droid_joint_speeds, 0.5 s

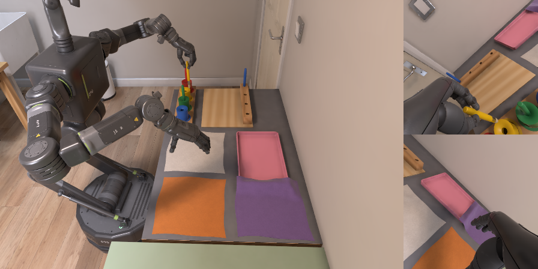R joints 100 61 -86 106 76 -66 33, 530 -262 212, 0 0 -100, 97 26 0, 96, tips 15 -12 123, 21 106 124, 4 106 125, -13 107 122, -28 104 102. L joints 68 71 -45 130 65 -89 51, 424 291 223, 2 2 -100, -100 0 -2, 4, tips 15 -35 124, 25 -54 125, 6 -55 125, -10 -42 56, -22 -42 51. Torso joints 252. Base. Camera 696 -934 891, -13 73 -67, 99 14 -4

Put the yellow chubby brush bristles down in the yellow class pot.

[0.00, 0.00, 0.00, 0.00, 0.00, 0.00, 0.00, 0.00, 0.000, 0.000, 0.000, 0.000, 0.000, 0.000, 0.000, 0.000, 0.000, 0.000, 0.000, 0.000, 0.000, 0.000, 0.000, -0.06, 0.11, 0.01, 0.14, 0.01, 0.04, 0.07, 1.00, 0.000, 0.000, 0.000, -0.001, 0.002, -0.001, 0.000, 0.000, 0.000, 0.000, -0.002, 0.000, 0.000, 0.000, 0.000, 0.000, 0.000, 0.000, 0.000]
